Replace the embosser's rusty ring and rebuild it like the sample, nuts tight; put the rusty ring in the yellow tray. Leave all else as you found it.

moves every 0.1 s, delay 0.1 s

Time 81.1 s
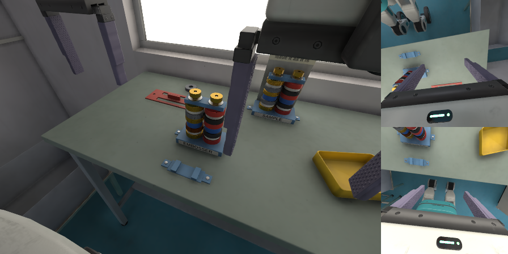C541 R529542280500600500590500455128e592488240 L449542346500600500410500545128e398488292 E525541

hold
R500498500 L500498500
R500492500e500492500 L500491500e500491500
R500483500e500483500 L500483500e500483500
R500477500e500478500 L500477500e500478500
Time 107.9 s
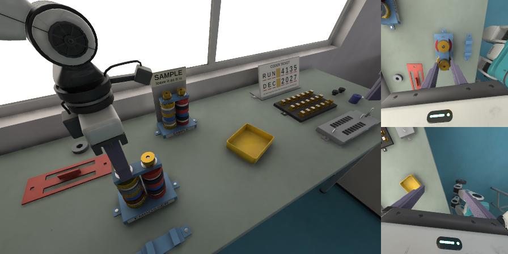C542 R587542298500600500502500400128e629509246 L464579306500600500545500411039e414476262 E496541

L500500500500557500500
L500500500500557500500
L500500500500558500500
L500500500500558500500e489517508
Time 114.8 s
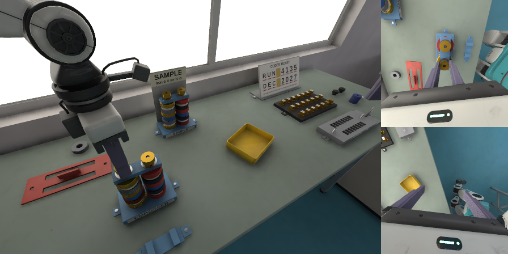C542 R587541298500600500502500400128e629508245 L463578306500600500559500419029e418473259 E496541

L500500500
L500500500500513500500e486508507
L500500500500536500500e468522516
L499501500500552500500
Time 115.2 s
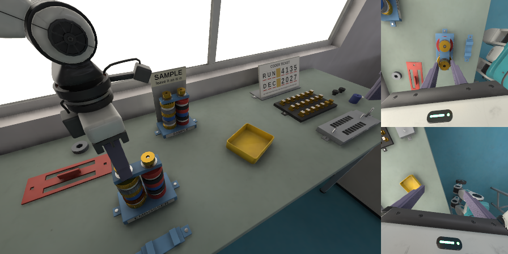C542 R587542298500600500502500400128e629508245 L463579306500600500552500415039e416474260 E496541

L499500500500557500500e469531517
L500500500500558500500
L500500501500557500500
L500500500500557500500e490516509
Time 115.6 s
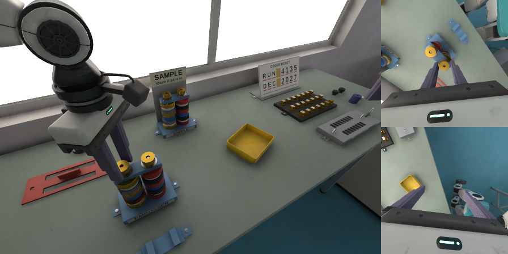C542 R587542298500600500502500400128e629509245 L463579306500600500473500404039e403487268 E496541

L500500500499558500500
L500500500499558500500e493514507
L500500500500557500500
L500500500500557500500
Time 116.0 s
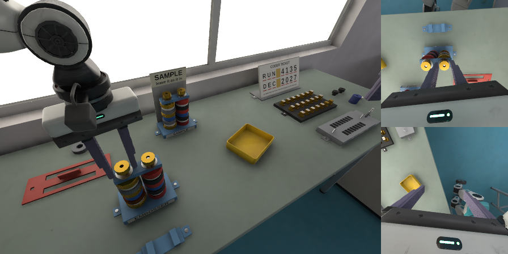C542 R587542298500600500502500400128e629509245 L463579306500600500409500458039e399494272 E496541

L500501499500558500500e494513506
L500501500500558500500
L500500500500558500500
L500500500500557500500e497512505
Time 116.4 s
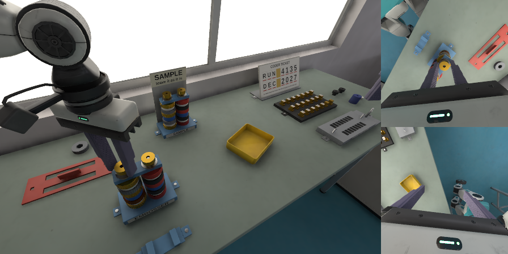C542 R587542298500600500502500400128e629509245 L463579306500600500409500542039e396500275 E496541

L500500500500557500500
L500500500500558500500e498510504
L500500500500558500500
L500500500501558500500
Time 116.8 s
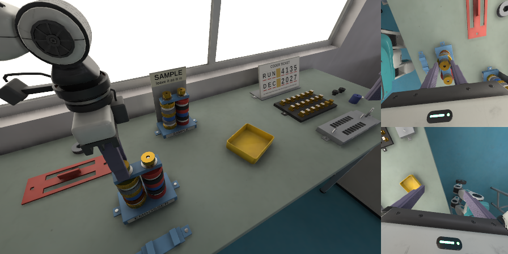C542 R587542298500600500502500400128e629508245 L463579306500600500473500596039e394505277 E496541

L500500500500558500500e498510504
L500500500500557500500
L501500500500557500500e499509504
L500500500500558500500
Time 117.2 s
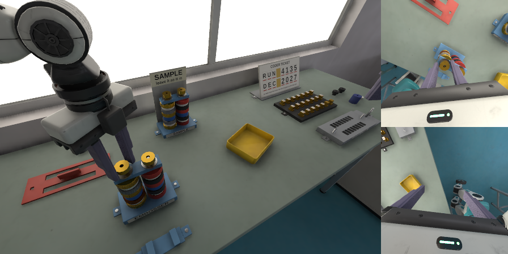C542 R587542298500600500502500400128e629508245 L463578306500600500556500583039e393510279 E496541

L500500500500558500500e499508503
L500501500500558500500
L500500500500558500500
L500500500500558500500e499507502
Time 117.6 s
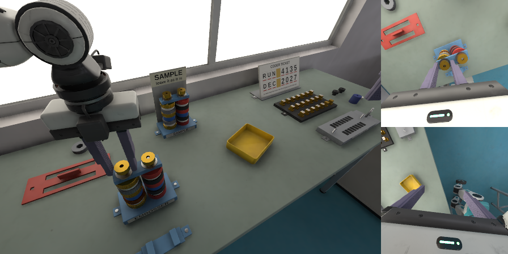C542 R587542298500600500502500400128e629509245 L463579306500600500599500510039e393515280 E496541

L500500500500557500500
L500500500500557500500
L500500500500558500500e499508502
L500500500500545500481
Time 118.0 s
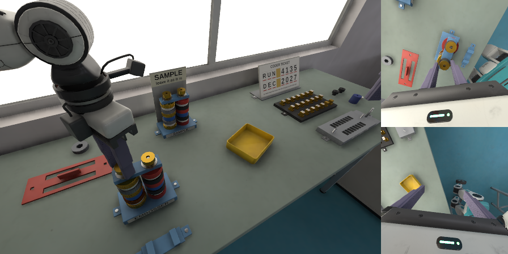C542 R587542298500600500502500400128e629509245 L463579306500600500572500431039e393519282 E496541

L500500500500522500500
hold
hold
hold
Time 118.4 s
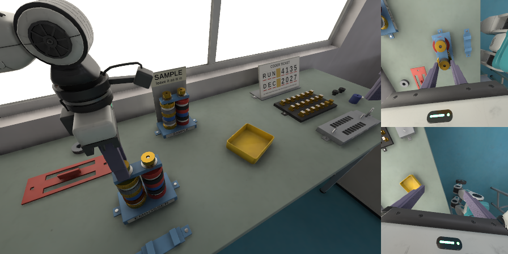C542 R587542298500600500502500400128e629508245 L463579306500600500539500408039e393520282 E496541

hold
hold
hold
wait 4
L500500500500476500500
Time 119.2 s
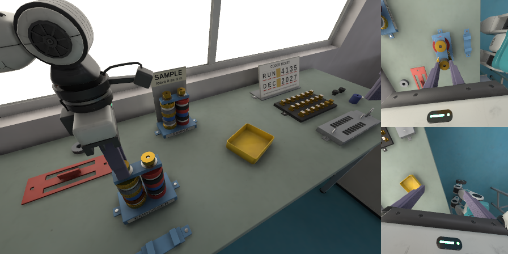C542 R587542298500600500502500400128e629508245 L463579306500600500539500408031e393520282 E496541

L500500500500452500500e501492498
L500500500500443500500
L500500500500442500500
L500500501500442500500e499490496
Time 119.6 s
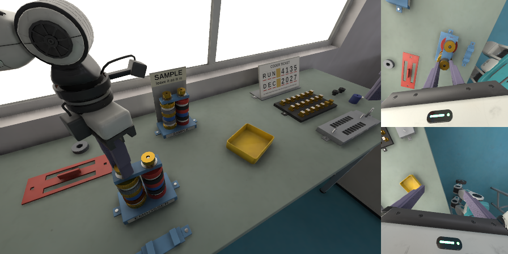C542 R587542298500600500502500400128e629508245 L463579306500600500582500443031e393518281 E496541

L500500501500442500500
L500500501500442500500
L500500501500442500500e500490496
L499500501500442500500
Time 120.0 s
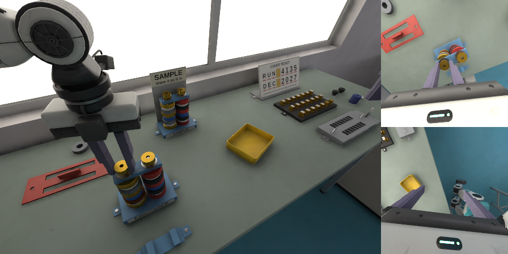C542 R587542298500600500502500400128e629508245 L463579306500600500593500536031e393513280 E496541

L499500501500442500500e500489495
L499500500500442500500
L499500500500442501500e502488496
L499500500500443501500
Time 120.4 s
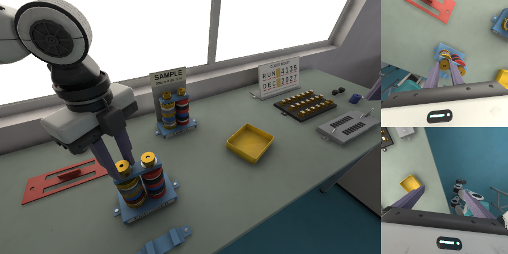C542 R587542298500600500502500400128e629508245 L463579306501600500542500591031e393510278 E496541

L499500500500443501500e503488496
L499500500500442501500
L499500500500442501500e504487495
L499500500500442500500
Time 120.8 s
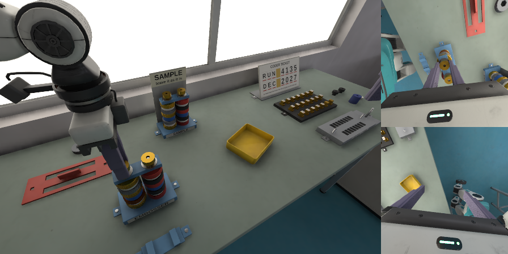C542 R587542298500600500502500400128e629509245 L464579306500600500459500591031e394505276 E496541

L499500500500442500500e504486494
L499500499500442500500
L499500499500442500500e506486494
L499500499499442500500
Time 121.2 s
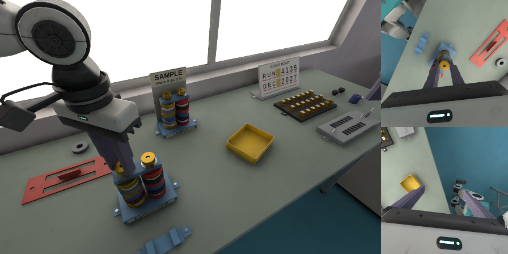C542 R587542298500600500502500400128e629509245 L463579306500600500404500527031e396499274 E496541

L500500499499442500500e508485494
L500500499500443500500
L500500499500443500500e509484492
L500500499500442500500
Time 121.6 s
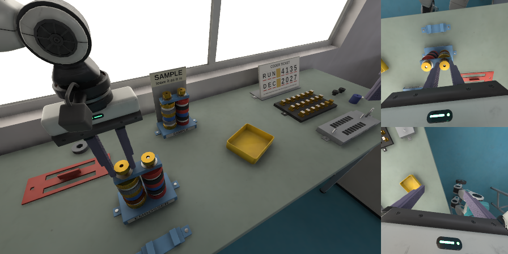C542 R587542298500600500502500400128e629509245 L463578306500600500423500436031e400491270 E496541

L500500499500442500500e511483492
L500500500500442500500
L500500500500443500500e514483491
L500500500500448500500
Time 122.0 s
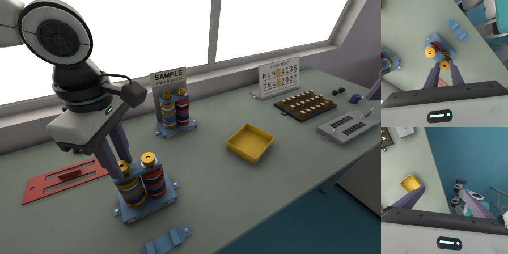C542 R587542298500600500502500400128e629509245 L463579306500600500489500401031e404486268 E496541

L501501499499453500500e530472484
L500500499500464500510e544464477
L500500500500482501508
L500500500500495501500
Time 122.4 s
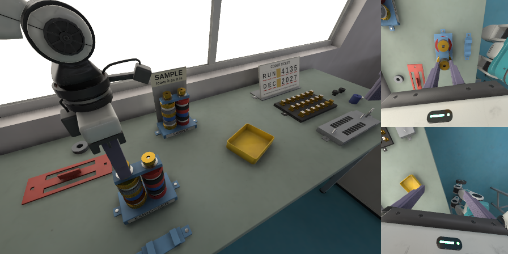C542 R587542298500600500502500400128e629508245 L463578306501600500555500416030e416475260 E496541

hold
hold
hold
L500500500500512500500e490507505
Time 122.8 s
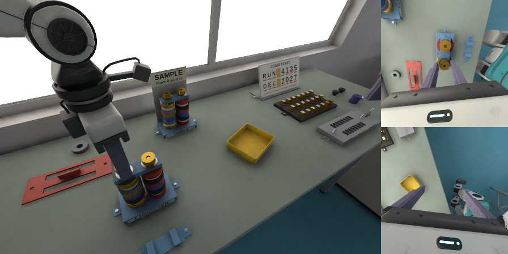C542 R587542298500600500502500400128e629508245 L463578306500600500559500419039e418473259 E496541

L500500500500534500500e471521514
L499500500500550500500
L499500501500556500500e469530518
L500500500500557500500
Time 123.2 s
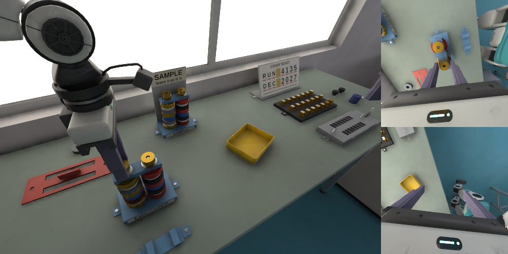C542 R587542298500600500502500400128e629508245 L463578306500600500519500402039e409480264 E496541

L500501501500557500500
L500501500499557500500e489517509
L500500500499557500500
L500500500500558500500
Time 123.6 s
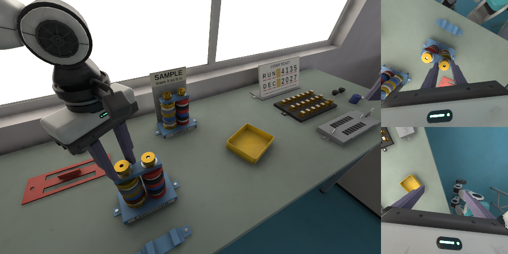C542 R587542298500600500502500400128e629509245 L463579306500600500438500422039e401490270 E496541

L500500500500558500500e493514506
L500500500500557500500
L501500500500557500500e495513506
L500500500500557500500
